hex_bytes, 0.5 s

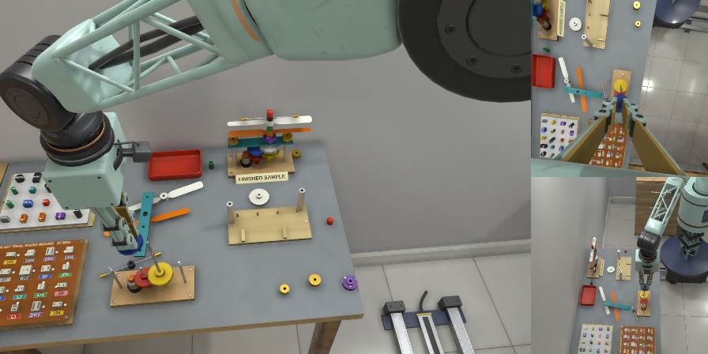R -246 662 404, 1 100 0, 9 0 -100, 12. Base. Camera 879, 0 78 63, 100 -1 0

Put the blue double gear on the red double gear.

7FB802BFE800800800FFF800800800
